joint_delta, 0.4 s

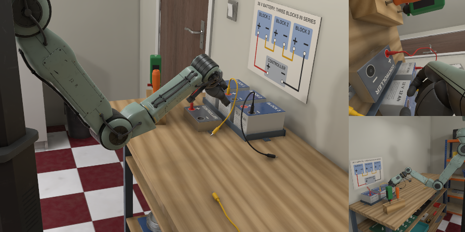R joints 39 26 93 31 -70 -86, 689 -362 965, 46 -51 -73, 80 60 7, 14, tips 22 33 129, 23 80 130, 8 53 90, -14 48 80. Torso joints 636. Base. Camera -733 -627 1530, 87 27 -40, 32 -95 4

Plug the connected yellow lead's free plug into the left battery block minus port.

R595517454687363418500t500500499i500500500m500500499r500500500 B500500500
